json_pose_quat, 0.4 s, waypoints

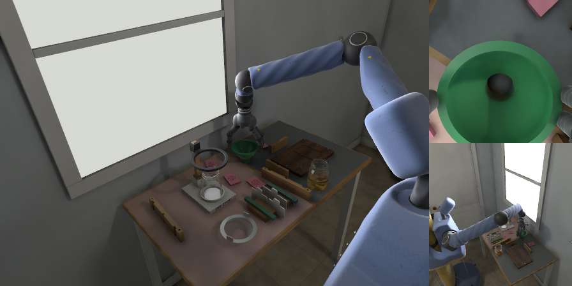R 856 -182 94, 0 -1 -100, -80 -60 1, 129, tips 0 -78 177, 15 73 178, -15 74 178. Base. Camera -103 580 880, 72 -44 -53, -56 -83 -7
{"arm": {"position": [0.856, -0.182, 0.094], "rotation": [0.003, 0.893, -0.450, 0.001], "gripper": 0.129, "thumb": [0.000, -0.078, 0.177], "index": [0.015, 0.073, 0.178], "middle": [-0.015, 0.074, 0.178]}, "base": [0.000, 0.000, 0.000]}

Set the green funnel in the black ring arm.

{"arm": {"position": [0.851, -0.170, 0.170], "rotation": [0.001, 0.899, -0.439, 0.002], "gripper": 0.115, "thumb": [0.000, -0.072, 0.178], "index": [0.015, 0.067, 0.179], "middle": [-0.015, 0.069, 0.179]}}
